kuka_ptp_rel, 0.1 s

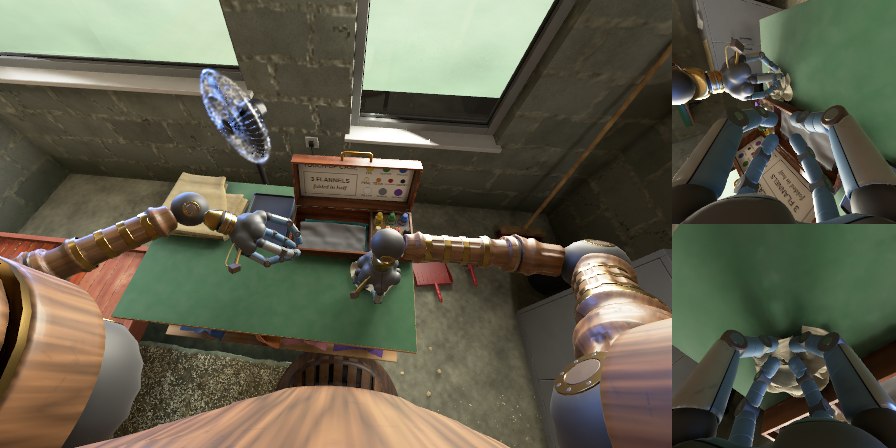R joints 50 60 -123 126 47 -85 82, 403 -100 866, 0 0 -100, 100 9 0, 27, tips 0 -24 178, 23 0 178, 0 23 178, -22 0 178. L joints 87 70 -118 127 102 -49 -18, 440 156 1025, 0 -78 -62, -71 44 -55, 32, tips 0 26 178, 25 0 178, 0 -26 178, -26 0 179. Torso joints 477. Camera 102 5 1707, 53 4 -85, 7 -100 0

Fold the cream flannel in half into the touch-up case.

R: GRIP(29.4)
R: SET_ring({ring_x -1.0, ring_y 0.0, ring_z 1.2})
